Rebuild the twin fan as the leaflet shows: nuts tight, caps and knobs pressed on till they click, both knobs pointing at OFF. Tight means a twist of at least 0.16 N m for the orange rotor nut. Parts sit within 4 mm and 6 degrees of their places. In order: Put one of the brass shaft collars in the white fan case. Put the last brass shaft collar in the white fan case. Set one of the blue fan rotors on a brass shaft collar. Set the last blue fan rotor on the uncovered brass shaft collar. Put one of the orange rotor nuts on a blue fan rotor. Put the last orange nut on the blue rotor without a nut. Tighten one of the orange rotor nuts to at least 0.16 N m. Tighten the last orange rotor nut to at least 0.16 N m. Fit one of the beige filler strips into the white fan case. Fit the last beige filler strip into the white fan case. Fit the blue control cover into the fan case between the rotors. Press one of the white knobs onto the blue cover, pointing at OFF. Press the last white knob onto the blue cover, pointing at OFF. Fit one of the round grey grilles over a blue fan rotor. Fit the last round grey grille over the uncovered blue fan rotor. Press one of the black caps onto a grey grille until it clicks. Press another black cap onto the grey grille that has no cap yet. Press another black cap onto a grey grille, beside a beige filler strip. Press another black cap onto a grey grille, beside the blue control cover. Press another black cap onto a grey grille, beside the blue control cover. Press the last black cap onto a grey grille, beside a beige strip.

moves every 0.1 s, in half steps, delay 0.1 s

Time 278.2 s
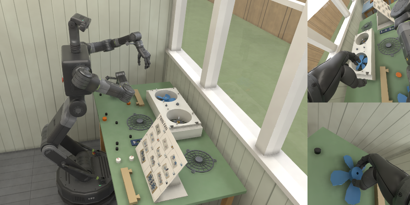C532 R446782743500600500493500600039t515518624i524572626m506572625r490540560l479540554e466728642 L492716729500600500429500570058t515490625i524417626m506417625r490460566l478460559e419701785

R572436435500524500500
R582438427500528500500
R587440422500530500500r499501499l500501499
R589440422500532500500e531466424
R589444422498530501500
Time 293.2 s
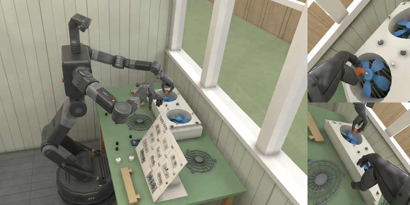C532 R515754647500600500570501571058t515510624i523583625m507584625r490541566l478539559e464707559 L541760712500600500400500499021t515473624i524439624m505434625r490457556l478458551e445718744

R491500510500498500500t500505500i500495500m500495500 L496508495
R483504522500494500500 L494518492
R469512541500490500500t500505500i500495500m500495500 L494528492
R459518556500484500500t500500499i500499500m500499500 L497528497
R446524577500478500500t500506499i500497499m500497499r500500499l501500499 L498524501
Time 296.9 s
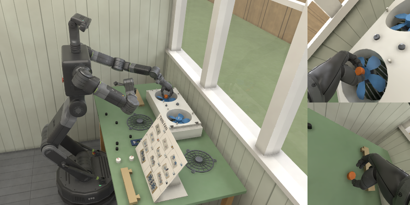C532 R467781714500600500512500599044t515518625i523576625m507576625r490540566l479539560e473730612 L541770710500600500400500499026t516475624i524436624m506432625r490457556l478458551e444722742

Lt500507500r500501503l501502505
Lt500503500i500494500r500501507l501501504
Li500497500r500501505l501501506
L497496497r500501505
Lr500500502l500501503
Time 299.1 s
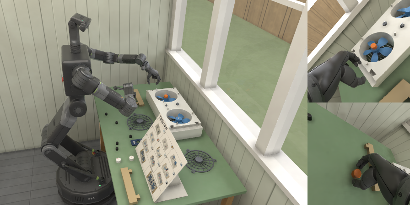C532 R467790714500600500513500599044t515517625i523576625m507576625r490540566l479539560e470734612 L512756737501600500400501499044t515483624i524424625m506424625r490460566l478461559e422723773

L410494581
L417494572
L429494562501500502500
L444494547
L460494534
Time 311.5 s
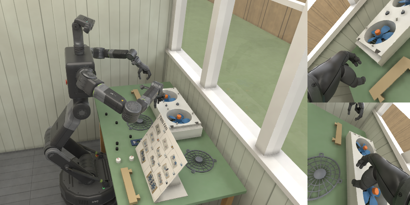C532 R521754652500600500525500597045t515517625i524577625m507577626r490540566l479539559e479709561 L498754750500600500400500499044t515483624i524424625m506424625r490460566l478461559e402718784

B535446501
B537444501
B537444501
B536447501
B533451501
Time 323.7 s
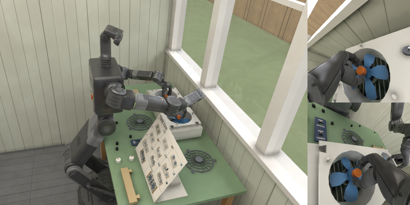C532 R560770644500600500409500542037t515521624i523573626m506573625r490540566l478539559e534708581 L541770712500600500426500432037t515479624i523427626m506427625r490460566l479461559e453736732

R498498496
hold
hold
Rt500502500i500497500m500497500 L498496496500498500500t500498500i500503500m500503500
R498498496500498500500t500504500i500494500m500495500 Lt500496500i500506500m500505500
Rt500504500m500495500 Lt500496500m500505500
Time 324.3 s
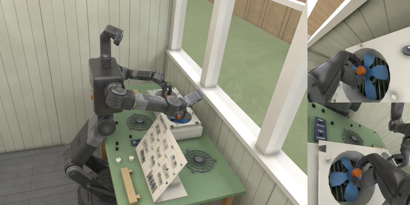C532 R560770644500600500409500542034t515522624i523571626m506571625r490540566l478539559e534708581 L541770712500600500427500432034t515478624i523429626m506429626r490460566l479461559e453736731

R499498498500500500500t500504500i500494500m500495500 L498496496t500496500i500506500m500505500
Rt500503500m500496500 L498496496500502500500t500501500i500501500m500502500
R499498498500508500500t500504500i500499500m501500500 L499496498500508500500t500492498i500504498m500504498r500500499
R499498498500546500500t500510498i499494498m500495498r500500499 L499498498500544500500t502480494i499510496m500509496r500500497l500500498
R500498496500586500500t501521494i498488496m499490496r500500497l501500497e509514388 L499498498500584500500t503471490i498515495m500513494l501500497
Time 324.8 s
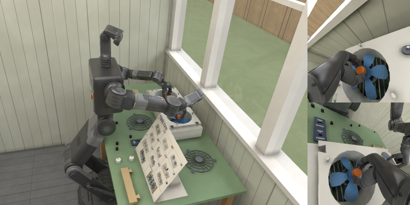C532 R560770644500600500411500545026t515526624i524567626m507567626r490540566l478539559e534708581 L541770712500600500424500435025t515475624i524434625m506435625r490460566l479461559e453736732

R498498494502612499500t502524492i498486495m499488495 L497496497500608500500t503471490r500500497
R498498496502616499500t503521493i498487496m500490496r500500497e500498376 L497496497499612498500i498515496r500500497l501499498
R499496498502604499500t504520494m500489496r500500497l501501498 L498496496499600498500m499512495r500500497l500500498e481444536
R499496498502590499500t504519495l501501498 L499496498497588499500t502476492i498515496m499512496r500500497l500500498e501438532
R499498498502582499500t503518495m499490497r500500497l500500498 L499496498497580499500t502479493i498512496m499510496r500500497l500500498e515440524
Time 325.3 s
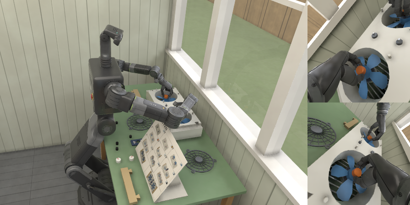C532 R560770644500600499479501598023t515527624i524566625m506565625r490540561l479540556e535709554 L541770712500600501401500515022t515472624i524434625m506435624r490460561l479460555e443724742

R498498496502580499500t502517495i499489497m500492497l500500498e495492463 L497496499497578499500t502482495i498511497m500508497l500499498
R497498497502578499500t502515496i499490498m500493498r500501497l500500498e487524475 L497496499500576500500t502485496i498509498m500506498r500499498l500499498
R497498497502580499500t502514496m500494498l500501498e481554486 L497498499500578500500t501487496m500505498l500499498
R497498499500586500500t502513497i498491498 L497498499500582500500t500488497r499499498
R499498498500592500500t502511497i498492498m500494498r499501499l500501499 L497498499500588500500t500489497i499509497m500505498r499499499l500499499
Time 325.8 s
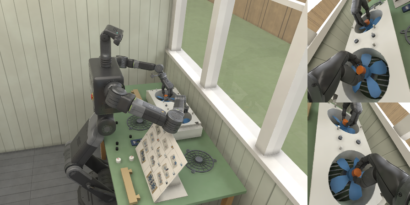C532 R560770644500600500545500589024t515527624i524566626m506565625r490541558l479540552e533711546 L541770712500600500432500573023t516473624i523433626m506435625r491459557l478459552e449717744

R500498500500600500500t502510498m500495498l500501499 L497498499500596500500t500488497i499510497m500506498
R499498498500610500500t502510498r500501499 L497498499500604500500t500492498i499508498m500504499r500498499
R496500502500616500500t500509498i499492498m500497499r500501499 L499498498503612501500t501490497i499509497m500505498e606478447
R502498495500500500500i499493498m500499500 L501498497501470502500t503488497m500507497
Ri499494498r500502499 Lm500506498
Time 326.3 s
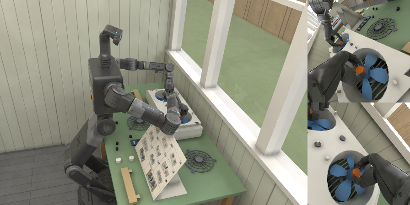C532 R560770644500600500580500560024t516525625i524565626m506563625r490542556l478541551e532718550 L541770711500600500508500600023t514473624i524434625m506435625r490457556l478458551e469717734

Li499508498m500503499
Lt504490498i498510498m500507498
hold
hold
Re505486502
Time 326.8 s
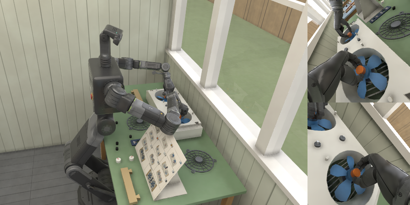C532 R560770644500600499580500560024t516525625i524565626m506563625r490543556l478542551e532718550 L541770712500600499470501595023t513472624i524434625m505435625r490457556l478458551e461717739

Lt505489497
R502498495e509478501 L499498498502500499500
hold
hold
Rt499510498
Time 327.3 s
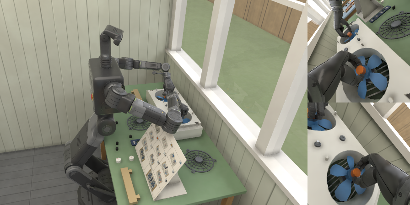C532 R560770644500600500580500560024t517525625i524565626m506564625r490543556l478542551e533714550 L541770712500600500470500595023t514473624i523434625m505436625r490457556l478458551e461718739

hold
R499498498500500500500t499506499i500496499 Lt502493498i499506498m500503499
Rt500501500i500499500m500499500 Lt500499500i500501500m500501500
Rt500499500i500501500m500501500 L497498499500498500500t500501500i500499500m500499500
Rt500499500i500502500m500502500 Lt500501500i500499500m500499500
Rt500498500i500502500m500503500 L499498498500484500500t500502500i500498500m500498500
R497496497t500498500i500503500m500503500 L499498498502448499500t500503500i500498500m500498500
R497488497t500493500i500508500m500509500r500498502l500499501 L497498499502418499500t501505500i500495500m500494500r500502502l500501502
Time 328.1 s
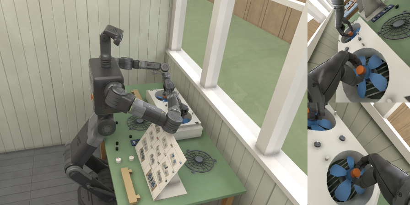C532 R560770644500600500580500560029t516523625i524568626m506566625r490543556l478542551e533714550 L541770712500600499463500593027t514475624i524431626m505433625r490457556l478458551e460718740

R497476499t499493500i500509500m500511500r500499504l501497503 L497496497499406498500t501503501i500496500m501495500r500501504l500501503
R499464498r500498507l501498505 L498496496499408498500m501496500r500503504l501502506
R499446498t499498499 L498496496499414498500t501501500r500501505
R501430497r500500504l500500502 L498496496500416500500r500500504l500500503
R498418496r500500502l500500502 L498498496500414500500r500500504l500500502
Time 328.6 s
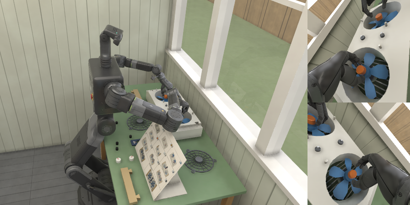C532 R560761644500600500580500560046t515516624i524577626m506577625r490541563l479539556e534712549 L541770712500600500409500541036t515479624i524427626m506427625r490460562l479461557e446716745

R498404490r500500502e511450491 L498498496500408500500r500500502l500500502
R496400476l500500502e509444481 L499498498499402498500r500500502
R494406455500502500500r500499501l500500502e502448458 L499496498502398499500
R492426430r500499501 L501496497502394499500r500500501
R490442404500502500500 L500496496503392501500
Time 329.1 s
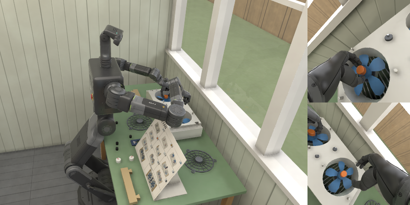C532 R560739638500600500580500560047t515516624i524577626m506577625r490540565l478539559e536700545 L541770712500600500407500463037t515479624i524427626m506427625r490459565l478460559e447722743

R488458384500502500500 L498498496501392502500
R486468374500502500500 L498496496501394502500
R485472370501504502500 L497498497501406502500
R485472370e425476384 L497498497503442501500
R485470372498502501500e416472392 L496500500502476504500
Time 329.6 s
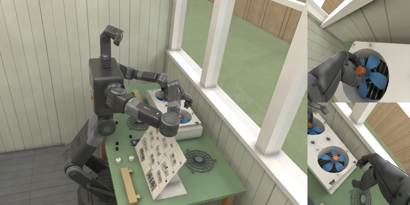C532 R557730609500600501582499558047t515516624i524577626m506577625r490540566l478539559e526695520 L541770712501600500467500405037t515479624i524427626m506427625r490460566l478460559e463733728

R483470372498502501500 L496498502
R483472372498504501500
R483476372
R485472372500504500500
R486470374
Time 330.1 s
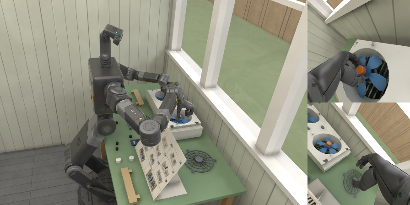C532 R553723576500600500583500556047t515516624i524577626m506577625r490540566l478539559e502689495 L541770711500600500472500404037t515479624i524427626m506427625r490460566l478460559e466733726

R486470374500504500500e385482453
R485470372e391486463
R484470374498502501500
R486470374498502501500
R485472372498504501500
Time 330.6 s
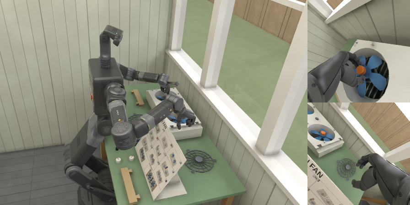C532 R550716544501600500584499554047t515516624i524577626m506577625r490540566l478539559e473684483 L541770711500600501472500404037t515479624i524427626m506427625r490460566l478460559e466734726

R486472374
R487472375500504500500e443500498
R487474386e461508499
R489478401
R492482425498502501500
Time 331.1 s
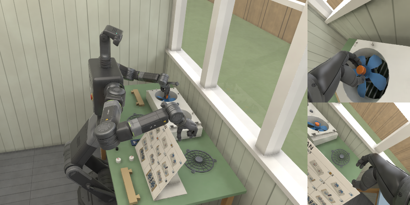C532 R547710513501600501586499551047t515516624i524577626m506577625r490540566l478539559e456683482 L540769711500600501472500404037t515479624i524427626m506427625r490460566l478460559e466734726

R494488450
R497492477
hold
hold
R501498502
hold
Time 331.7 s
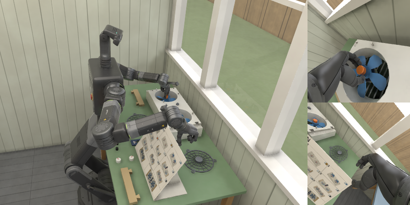C532 R546708504500600500586500551047t515516624i524577626m506577625r490540566l478539559e454684482 L540770711499600501472500404037t515479624i524427626m506427625r490460566l478460559e466734726

L501500502
L502500506
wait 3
L499500503499500498500t500497500i500505499m500504500
L500502504t500496500i500506499m500505500
Li500505500m500505500
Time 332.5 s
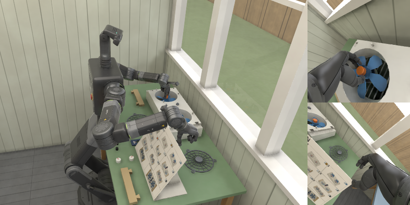C532 R546708504500600500586500551047t515516624i524577626m506577625r490540566l478539559e454684482 L541770712500600500472500404035t515479624i524428625m506428625r490460566l478460559e465734726

Lt500501500i500504500m500505500
Li500503500
L499500503500508500500t500493499m500502499
L501500502500546500500t501479495i499507498m500507497r500500497l501500498
L499500503500586500500t503468490i498513496m499512495
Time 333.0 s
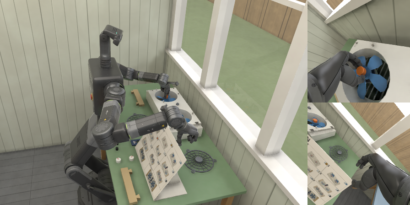C532 R546708504500600500586500551047t515516624i524577626m506577625r490540566l478539559e454684482 L541770712500600500470500404027t515477624i524435625m506435625r490460566l478460559e465734726

L500498504500612500500t503469489i498514495m499513494r500500497l501500497
L500498504498618501500i498515495m500513494r500500497
L500500504498620501500t501473490i498514495m500512495l500500498e430442562
L499500503497618499500t500476492i498513496m500511496r500500497l500500498
L499500503499608498500t500479494i498510497m500509497l500500498e469430541
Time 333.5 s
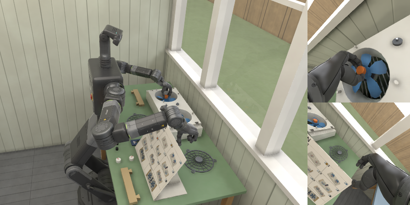C532 R546708504500600500586500551047t515516624i524577626m506577625r490540566l478539559e454684482 L541770712499600500408499461022t517473624i524435625m506437624r490460561l479460555e449724740

L499500503499596498500t499482495i499509498m500508498r500499497l500499498e492424532
L499500503498588501500t499486496i499507498m500506498l500499498e509432522
L500500504498584501500t499488497i499507498m500506498r500499498l500499498
L500500504498582501500t499489498i499508498
L500500504497586499500t498488497m500507497r499499499l500499499
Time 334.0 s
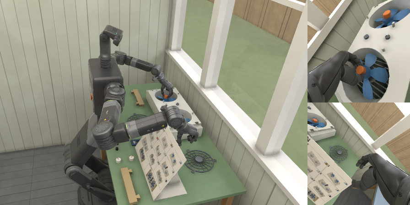C532 R546708504500600500586500551047t515516624i524577626m506577625r490540566l478539559e454684482 L541770712499600500409499541023t516473624i524434625m506436625r490459557l478459552e447710747

L500500504497594499500t499487497i499509498
L500500504500602500500
L500500504500610500500t499488497r500499499
L500500504500616500500e601498447
L500500504498618501500
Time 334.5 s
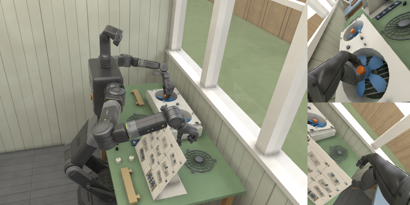C532 R546708504500600500586500551047t515516624i524577626m506577625r490540566l478539559e454684482 L541770712500600500468500595023t516473624i524434625m506435625r490458556l478458551e461713741

L498500505501620502500
L498500505501618502500t499490497i498508497
L498500505501608502500
L500498504501570502500
Lt500486496i499509498m500509497
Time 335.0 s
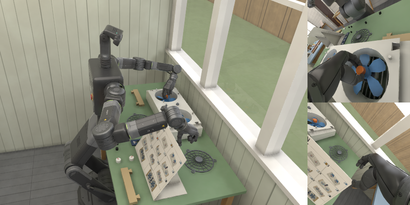C532 R546708504500600500586500551047t515516624i524577626m506577625r490540566l478539559e454684482 L541770712500600499553500585023t515473624i524434625m506435625r490457556l478458551e485710724

Lt501482495i499511497m500510496
L498498505502502499500t501481494m499511496
hold
Lt502482495
Lt502483495i498510497m500510496
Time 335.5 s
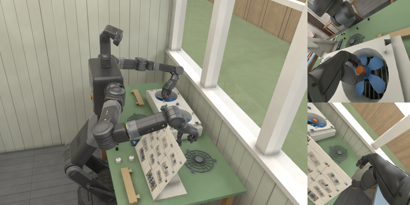C532 R546708504500600500586500551047t515516624i524577626m506577625r490540566l478539559e454684482 L541770712500600500571500571023t514473624i524435625m506435625r490457556l478458551e487710722

Lt501492499i499505499m500505499
Lt500500499i501500500m501500500
Lt500501500i500499500m500499500
Lt500501500i500498500m500498500
L500500504500472500500t500501500i500498500m500498500e486498519
L500500504500428500500t500503500i500497500m500497500
L499500503500394500500i500497500m500497500
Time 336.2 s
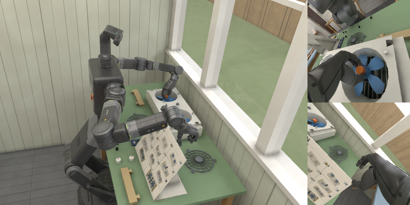C532 R546708504500600500586500551047t515516624i524577626m506577625r490540566l478539559e454684482 L541770712500600501561500579029t514476624i524432625m506432625r490457556l478458551e486709723

L499498503498382501500m500497499
L498496501497380499500e392512573
L498496501499380498500m500500499
L497498499499384498500m500501500
L499498498497392499500i500499500m500500501r500501501l500501501
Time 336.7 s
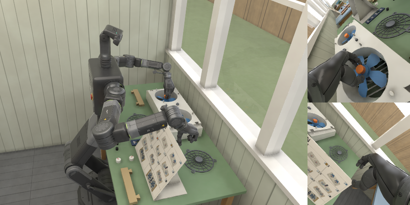C532 R546708504500600500586500551047t515516624i524577626m506577625r490540566l478539559e454684482 L541770712499600501468499595034t514478624i524429625m506429624r490457556l478458551e464712740

L500498500497402497500e430480534
L500498500499410498500r500500502
L500500500499416498500t501501500m500499500r500502503l501501504
L500498500499420498500r500501506l501501503e473502507
L500500500499420498500r500500504
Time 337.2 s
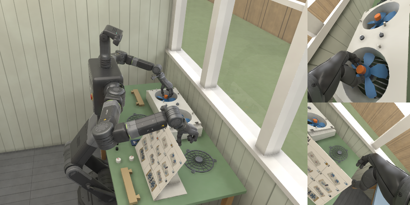C532 R546708504500600500586500551047t515516624i524577626m506577625r490540566l478539559e454684482 L541770712499600500410499543035t514479624i524428625m506428625r490459559l478460554e448709747

L500500500500418500500i499499500r500500502l500500502
L502500499500414500500r500500502
L503498501500402500500m501500500
L503498503500392500500r500500502l500500502
L503498503502384499500r500500502
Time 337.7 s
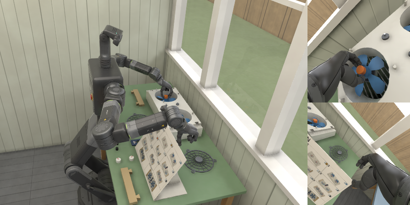C532 R546708504500600500586500551047t515516624i524577626m506577625r490540566l478539559e454684482 L541770712500600499405500469036t515479624i523427625m506427625r490459564l478460557e448714745

L502500504502382499500r500500502e580544447
L501502502501382502500l501500501
L501500502501394502500
L497500499501434502500
L496502502502472504500l500501501
